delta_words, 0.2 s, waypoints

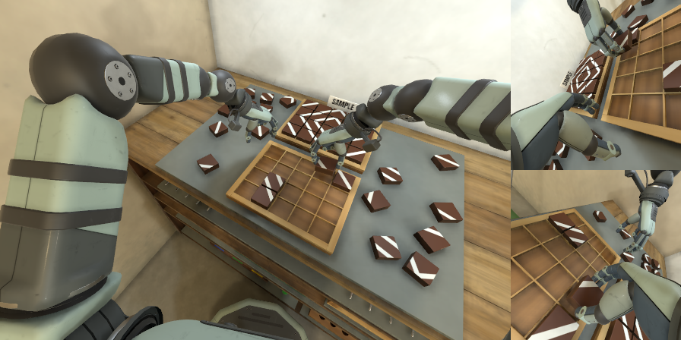R 196 441 373, 10 97 -20, -85 19 50, 45, tips 13 10 105, 20 68 105, 5 68 105, -8 36 47. L 16 438 474, 1 100 -1, -93 0 -37, 65, tips 12 0 105, 20 -78 105, 6 -78 105, -9 -34 55. Base. Camera 522, 0 79 62, 100 0 0

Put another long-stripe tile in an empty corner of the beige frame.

R right 0 tipaway 0 close 15t501516498i499492499m500492498r500500501 L down 3 away 50 ccw 15 close 1t501499500i500501500m500500500r500500499 B500500500
